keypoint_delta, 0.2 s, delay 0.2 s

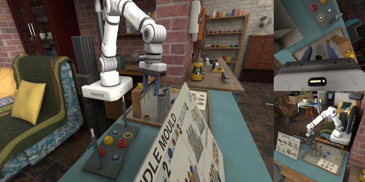R 49 227 531, -7 100 -7, -66 0 75, 51. Base. Camera 416, -2 39 92, 100 5 0

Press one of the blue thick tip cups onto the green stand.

R566502578505502506510502510 B500500500
